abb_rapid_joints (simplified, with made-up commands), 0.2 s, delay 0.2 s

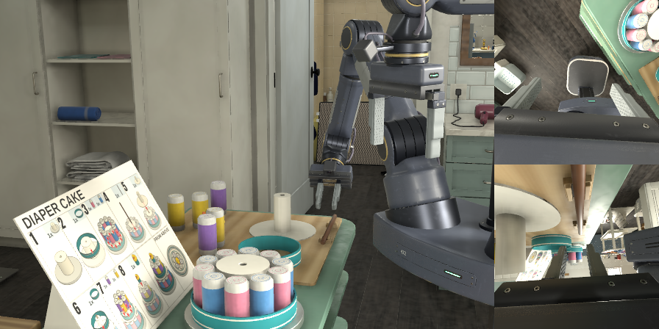R joints 114 29 16 113 26 72 14, 125 -419 85, 59 59 -55, -70 71 0, 30. L joints -23 13 -1 85 -18 90 24, 415 161 376, 0 0 -100, 0 -100 0, 110. Torso joints 576. Base. Camera 1102 884 576, -48 -85 -23, -87 50 -2
T_ROB_R: MoveAbsJ [114.0,29.4,16.2,112.5,26.3,71.6,14.5], v10, fine, tool0;
T_ROB_R: g_MoveTo 30.5;
T_ROB_L: MoveAbsJ [-23.4,12.7,-1.0,84.8,-18.2,90.4,23.6], v10, fine, tool0;
T_ROB_L: g_MoveTo 110.0;
Set_torso [576.0];
Set_base [0.0,0.0,0.0];

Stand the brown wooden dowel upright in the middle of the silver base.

T_ROB_R: MoveAbsJ [111.1,33.5,12.0,112.0,27.2,69.0,11.0], v150, fine, tool0;
T_ROB_L: MoveAbsJ [-23.4,12.7,-1.0,84.9,-18.2,90.3,23.6], v10, fine, tool0;
